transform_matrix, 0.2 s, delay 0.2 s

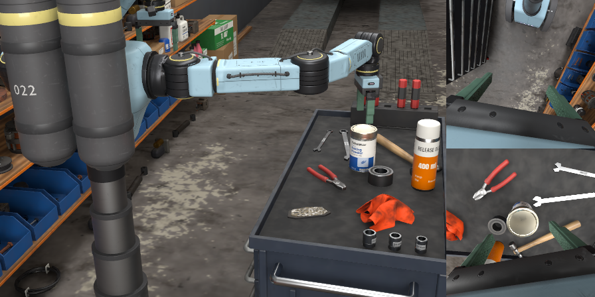R 342 -694 1089, -1 0 -100, 97 26 -1, 110. L 453 -12 1251, 0 0 -100, 0 100 0, 110. Camera -1416 -724 1709, 89 24 -39, 24 -97 -4
right matrix: -0.257 0.966 -0.006 0.342 0.966 0.257 -0.001 -0.694 0.000 -0.006 -1.000 1.089; gripper: 0.110
left matrix: -1.000 -0.002 -0.001 0.453 -0.002 1.000 0.000 -0.012 0.001 0.000 -1.000 1.251; gripper: 0.110

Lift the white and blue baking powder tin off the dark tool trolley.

right matrix: -0.265 0.964 -0.006 0.346 0.964 0.265 -0.001 -0.693 0.000 -0.006 -1.000 1.042
left matrix: -1.000 -0.002 -0.001 0.453 -0.002 1.000 0.000 -0.012 0.001 0.000 -1.000 1.250
